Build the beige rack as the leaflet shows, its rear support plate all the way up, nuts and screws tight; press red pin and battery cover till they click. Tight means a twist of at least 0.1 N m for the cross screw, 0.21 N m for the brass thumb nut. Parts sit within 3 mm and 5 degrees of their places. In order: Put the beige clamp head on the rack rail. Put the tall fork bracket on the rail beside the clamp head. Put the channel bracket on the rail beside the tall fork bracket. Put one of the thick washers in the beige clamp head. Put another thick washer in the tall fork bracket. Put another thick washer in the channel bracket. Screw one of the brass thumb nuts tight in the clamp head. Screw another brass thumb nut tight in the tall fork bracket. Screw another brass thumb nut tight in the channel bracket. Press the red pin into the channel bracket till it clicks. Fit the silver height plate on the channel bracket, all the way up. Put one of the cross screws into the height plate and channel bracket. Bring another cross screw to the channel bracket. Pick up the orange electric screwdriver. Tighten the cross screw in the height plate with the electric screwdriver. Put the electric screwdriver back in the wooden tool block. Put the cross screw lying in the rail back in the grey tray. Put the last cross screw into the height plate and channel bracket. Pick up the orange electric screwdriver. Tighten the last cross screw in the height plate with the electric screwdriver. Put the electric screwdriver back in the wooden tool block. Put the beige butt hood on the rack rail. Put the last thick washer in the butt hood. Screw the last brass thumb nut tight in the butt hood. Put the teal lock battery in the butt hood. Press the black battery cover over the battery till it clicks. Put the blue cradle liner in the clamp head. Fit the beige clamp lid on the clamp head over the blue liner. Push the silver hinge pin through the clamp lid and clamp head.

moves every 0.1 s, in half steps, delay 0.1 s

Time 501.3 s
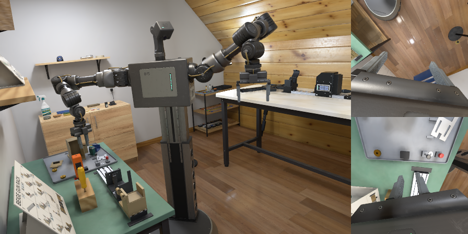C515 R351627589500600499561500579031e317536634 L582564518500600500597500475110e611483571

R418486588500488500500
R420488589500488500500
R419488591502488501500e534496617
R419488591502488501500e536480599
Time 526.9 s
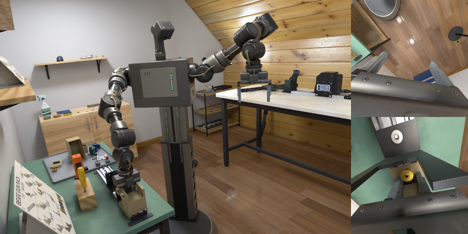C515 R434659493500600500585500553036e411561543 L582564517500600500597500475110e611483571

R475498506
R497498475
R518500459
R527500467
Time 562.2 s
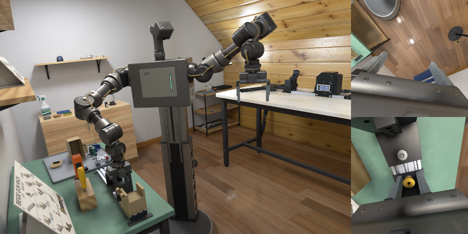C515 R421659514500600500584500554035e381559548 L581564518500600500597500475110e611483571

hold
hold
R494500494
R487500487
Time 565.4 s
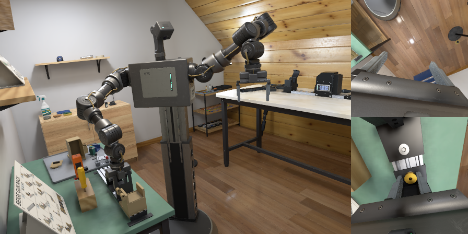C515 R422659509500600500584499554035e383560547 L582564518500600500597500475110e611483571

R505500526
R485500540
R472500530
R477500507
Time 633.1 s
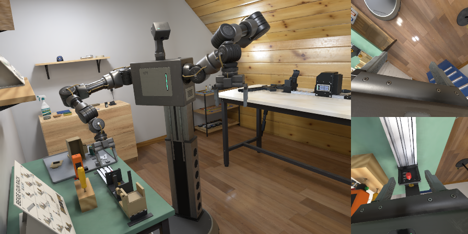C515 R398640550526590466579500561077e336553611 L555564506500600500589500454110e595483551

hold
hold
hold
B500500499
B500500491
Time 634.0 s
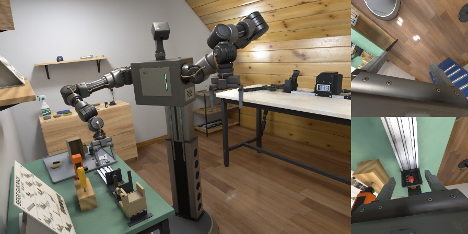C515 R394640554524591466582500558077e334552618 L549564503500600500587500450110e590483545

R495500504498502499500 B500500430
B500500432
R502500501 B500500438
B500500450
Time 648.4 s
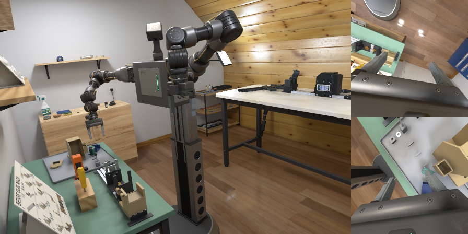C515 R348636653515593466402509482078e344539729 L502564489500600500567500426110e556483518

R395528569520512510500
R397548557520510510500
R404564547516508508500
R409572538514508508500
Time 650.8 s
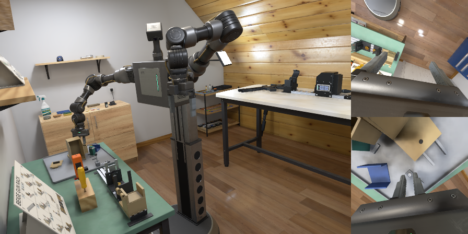C515 R311661673501599486400500496019e338547716 L502564489500600500567500426110e556483518

R500514500
hold
hold
hold
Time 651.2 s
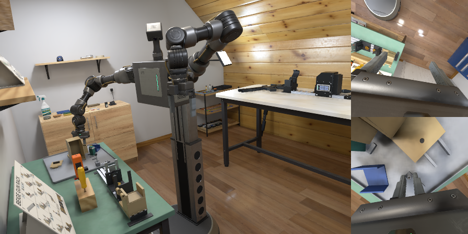C515 R311664673501599486400500496019e338549715 L502564489500600500567500426110e556483518

R500500500499500502481
hold
hold
hold
hold
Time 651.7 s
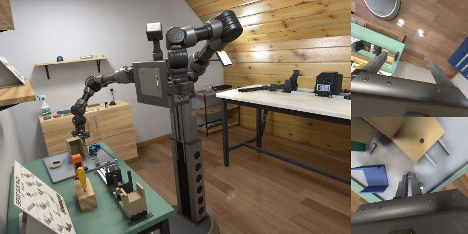C515 R311664673500599486400499496010e338549715 L502564489500600500567500426110e556483518

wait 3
R500480500
R503458499e502472515
R511430493497504498500
R525416485496508495500
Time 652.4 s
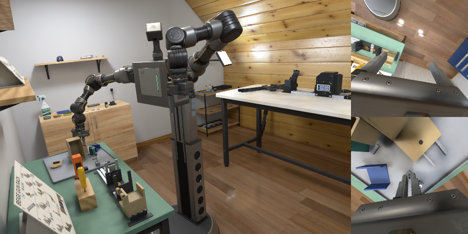C515 R311661673500599486400499496010e338547717 L502564489500600500567500426110e556483518

R540402477492512493500
R550400467489514491500
R565414455485518486500
R578438442483522482500
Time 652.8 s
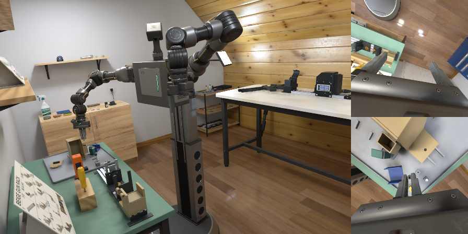C515 R319641668502598479400503504010e342540726 L502564489500600500567500426110e556483518

R586468428479526480500
R587486419479528478500
R585498418477528477500e495508492
R582498414478528475500
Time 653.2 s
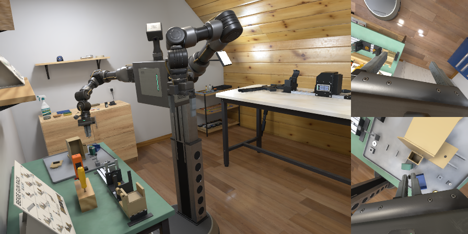C515 R334635654510594466404518520010e344539730 L502564489500600500567500426110e556483518

R579498412478528475500
R577498409479526473500
R570498407478526470500
R567496405480524471500
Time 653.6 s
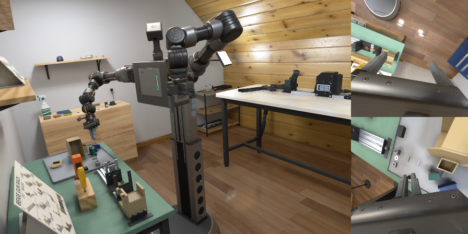C515 R349634638518586451413536533010e342542726 L502564489500600500567500426110e556483518

R565496404481524470500e479528450
R565496401481524470500e479532443
R562498402482524468500e481538439
R560496401482522468500e485546440
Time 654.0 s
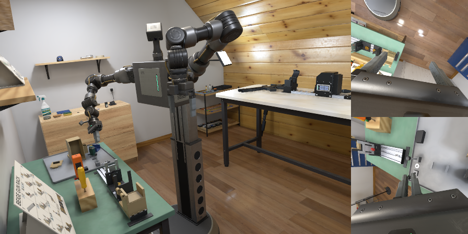C515 R362633619525575438428557540010e338547716 L502564489500600500567500426110e556483518

R559496400483520466500e488550434
R557496399483520466500e492554432
R555496398484518465500e496558430
R555496398484518465500e500560427
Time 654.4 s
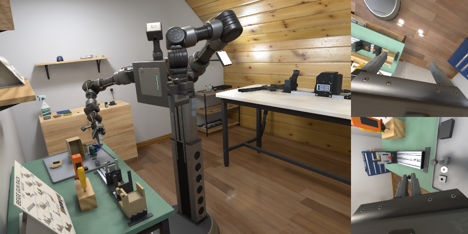C515 R373633600531561427448575541010e335556704 L502564489500600500567500426110e556483518

R555496398485516463500
R555496398485516463500
R557496399485514463500
R556494400485514463500
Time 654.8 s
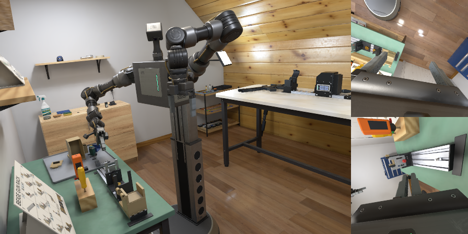C515 R383632581536546419472589538010e336567690 L502564489500600500567500426110e556483518

R557494402486512461500
R557496402486510461500e538570422
R561500404487508459500e544570419
R562506406487508459500e554572423
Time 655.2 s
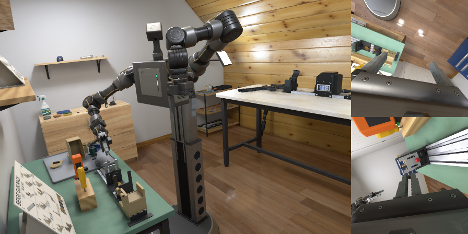C515 R394630562540528413498595530010e342581676 L502564489500600500567500426110e556483518

R552530422490506466500
R542556439492504474500
R526566464495502485500
R514560485
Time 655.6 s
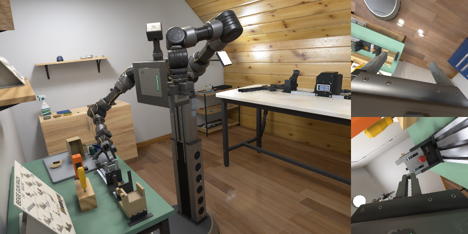C515 R404637548542514410520595524010e353594663 L502564489500600500567500426110e556483518

R502536497
R499518502500502500500
hold
hold
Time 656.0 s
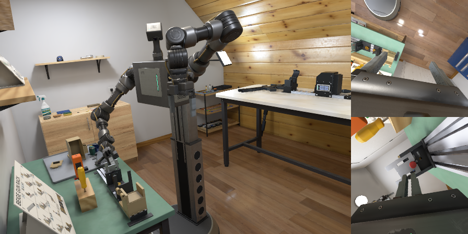C515 R405643547541513410521595523010e358600660 L502564489500600500567500426110e556483518

hold
R503512495
R506522490
R509522485
R510512483
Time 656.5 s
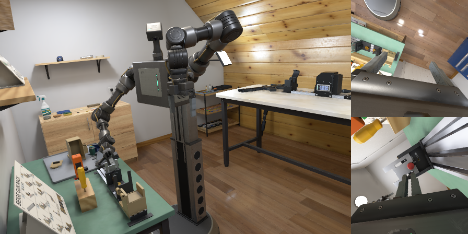C515 R405645546541513410521595523010e360601659 L502564489500600500567500426110e556483518

R511504481
R510502483
hold
hold
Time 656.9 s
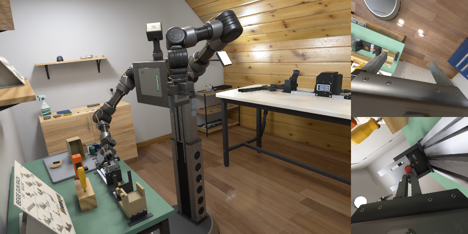C515 R407647542541513410521595523010e363603656 L502564489500600500567500426110e556483518

R500496500
hold
hold
hold
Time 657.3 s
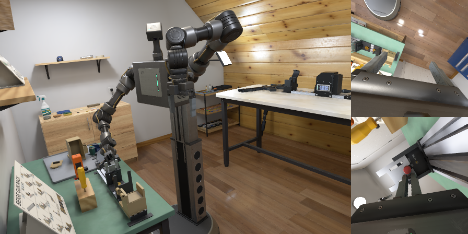C515 R408647542541514410521595524010e363603656 L502564489500600500567500426110e556483518

R503498495
R505498491499500497500
R504498493508500486500
R504496493517500473500
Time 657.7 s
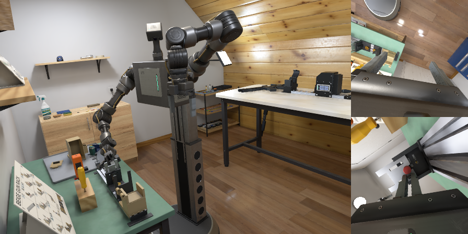C515 R408647542541513410521595524010e363603655 L502564489500600500567500426110e556483518

R503496495522500464500
R503496495522500464500
R499498502515502476500
R495498509507502488500
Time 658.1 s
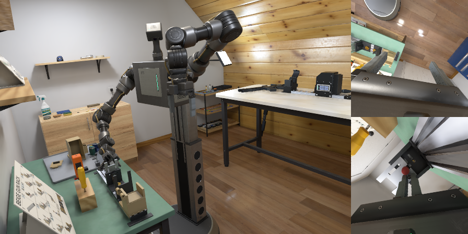C515 R408647542545516412539585536010e363602655 L502564489500600500567500426110e556483518

hold
R495498509
R495498509498500499500
hold
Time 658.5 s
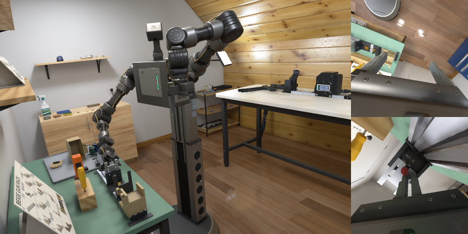C515 R408647542545517412543582538010e362602656 L503564489500600500567500426110e556483518

L498498503
L498498503
R492498509500500500510
R495498509500500500506 L500498504
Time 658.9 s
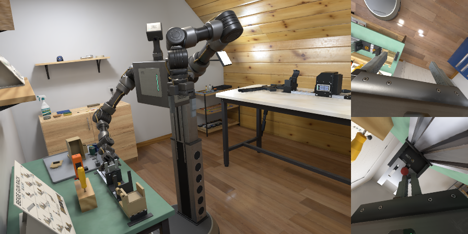C515 R408647542545517412544582538010e362602656 L502564489500600500567500426110e556483518

hold
hold
R497500505
R494498510e489492507
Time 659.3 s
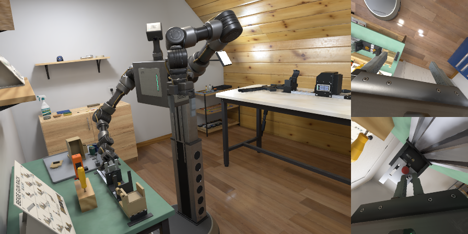C515 R407647543545517412544582538016e362602657 L502564490500600500567500426110e556483518

R489494519
R484492526
R484492523
hold
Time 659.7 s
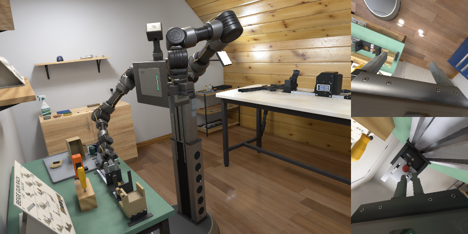C515 R406647545545517412544581538016e359601659 L502564489500600500567500426110e556483518

hold
R501500498
hold
R500498500500500500512
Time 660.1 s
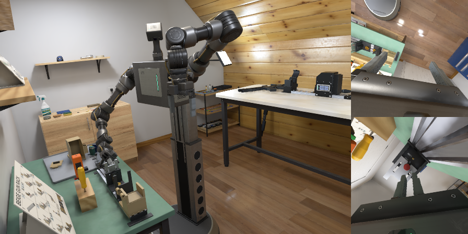C515 R404646547545517412544582538016e358600661 L502564489500600500567500426110e556483518

R499482502
R498464503
R492444514503498502500
R480434530507498504500
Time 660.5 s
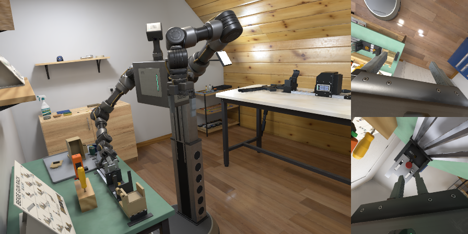C515 R404643547545517412544582538028e357599661 L502564489500600500567500426110e556483518

R461442556513496510500
R447464580518494513500e436422564
R438484598521492515500e439416570
R434494605524490515500
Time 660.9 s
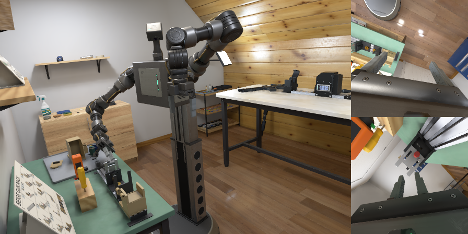C515 R398632557546526415538581545028e347588670 L502564489500600500567500426110e556483518

R437502607524490515500
R437502607524490515500
R440502606523490516500
R438500610524488515500
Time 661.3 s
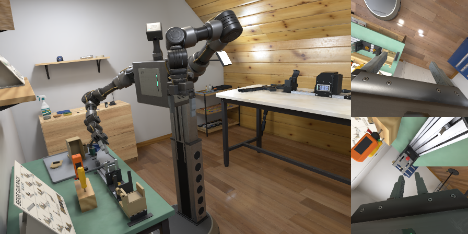C515 R387632574547541421529577557028e338573685 L502564489500600500567500426110e556483518

R441500612524488515500e486428566
R440502611524488515500e490428566
R440502611526490516500e496434561
R440502611526490516500e501442559
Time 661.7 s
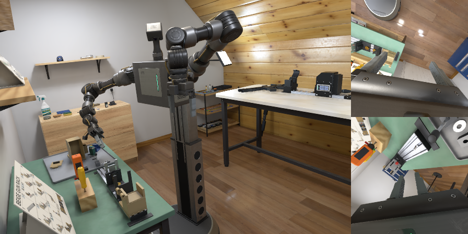C515 R374631598546559433516568571028e335559699 L502564489500600500567500426110e556483518

R438506610524488515500e504446554
R436510609524488515500
R434514609525488513500
R434516609527488514500
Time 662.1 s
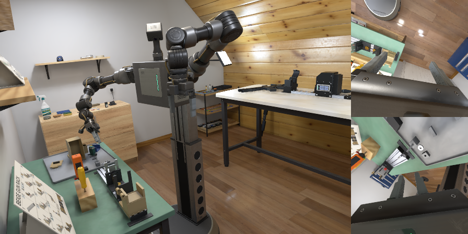C515 R362632619544572447504558582028e336549710 L502564489500600500567500426110e556483518

R430514607525488513500
R428514604525488513500
R425514604525488513500
R424514601527488514500
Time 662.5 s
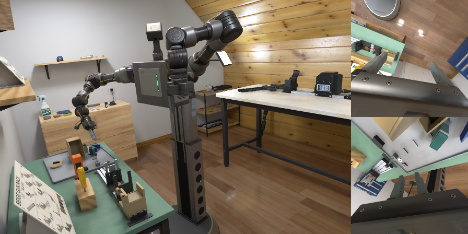C515 R349635639540583462493544590028e338544717 L502564489500600500567500426110e556483518

R418512600527488514500e499476497
R416512596527488514500
R411516593525488513500
R410522590525488513500
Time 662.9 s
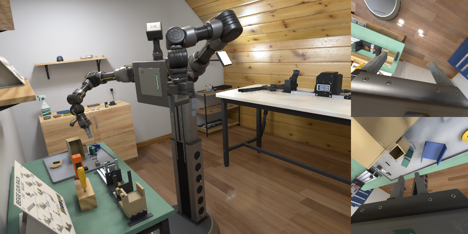C515 R334637658535592479483528595028e338540717 L502564489500600500567500426110e556482517

R411534581523490512500
R410548574523490512500
R418564565522490511500
R428566552517492510500
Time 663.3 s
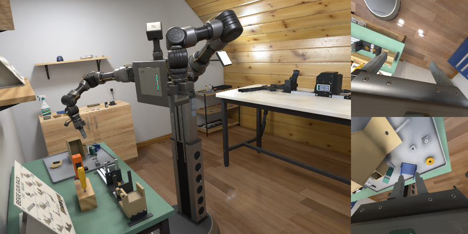C515 R318643674529596495475512596028e336541711 L502564489500600500567500426110e556483517

R441560539514494508500
R455546531510496506500
R473526517507496504500
hold
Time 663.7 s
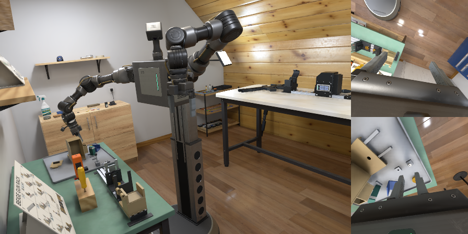C515 R306654682524597506471502596028e333548700 L502564489500600500567500426110e556483517

hold
R500500500
hold
R498508499500500500490
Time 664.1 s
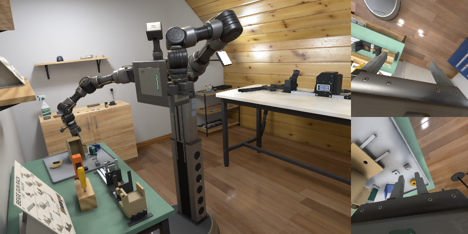C515 R305655683523597507470500595028e333549699 L502564489500600500567500426110e556483517

R499520497
R500530496
R501536494
R500534496499502502500
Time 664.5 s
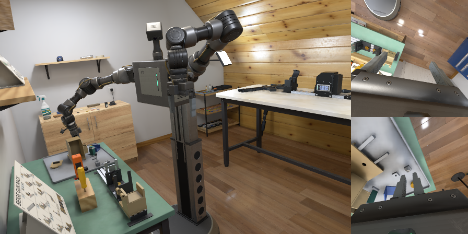C515 R305657683523597507470500595018e333551697 L502564489500600500567500426110e556483517

R501528498
R500518500
R500510500
hold
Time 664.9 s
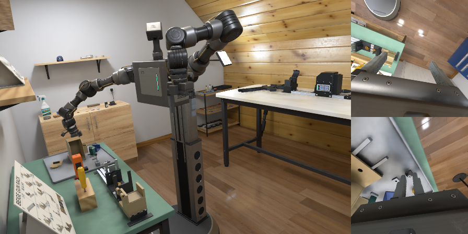C515 R305664682523597507471500596018e333555695 L502564489500600500567500426110e556483517

hold
hold
R500500500500500500482
hold
hold
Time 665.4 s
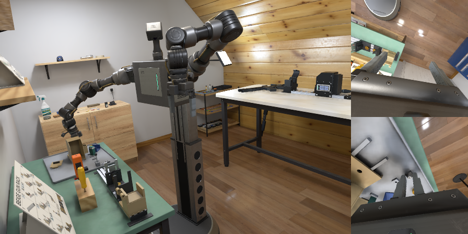C515 R305664682523597507471500596017e334556694 L502564489500600500567500426110e556483517

hold
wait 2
R502480501
R503460499
R513434489497498498500
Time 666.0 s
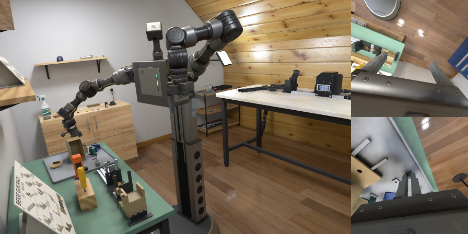C515 R305663682523597507471500596010e333555695 L502564489500600500567500426110e556483517

R529420480494494494500
R551414463487490490500
R566418449484488488500
R576422436481486486500
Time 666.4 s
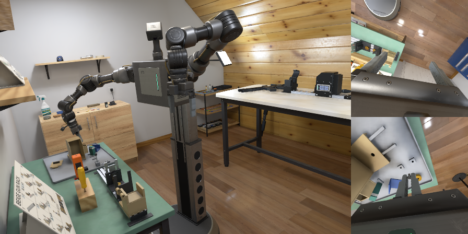C515 R309649679525597504467505594010e334545703 L502564489500600500567500426110e556483517

R578430430479486485500
R581448421475484483500
R583466413473482483500
R583478405472482485500
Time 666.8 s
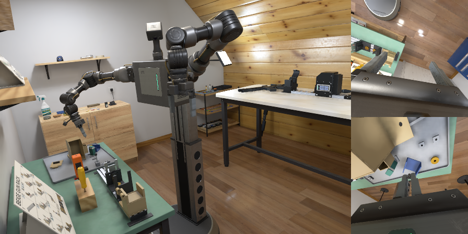C515 R324636666533594493460520589010e335539711 L502564489500600500567500426110e556483517

R581482402469482486500
R579484396469482486500
R576484394467484485500e491510473
R572484389466484486500e493514470
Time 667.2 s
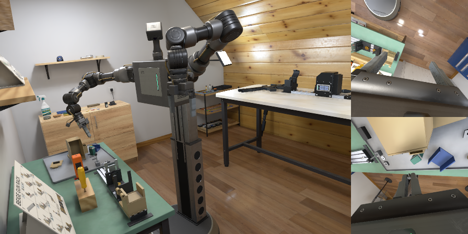C515 R339632648543588481452540578010e335541710 L502564489500600500567500426110e556483517

R568484389465484488500e494520468
R565488390466486491500e492526463
R562492390466486491500
R561502387466486491500
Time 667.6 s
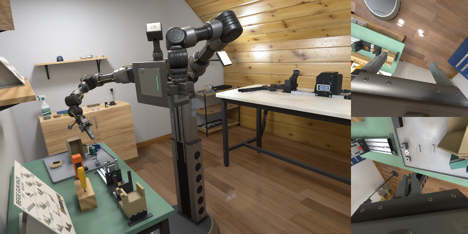C515 R352629627552579468448559562010e333544703 L502564489500600500567500426110e556483518

R557512387465488493500
R555518386465490493500
R554520388464490494500
R555520386464490494500
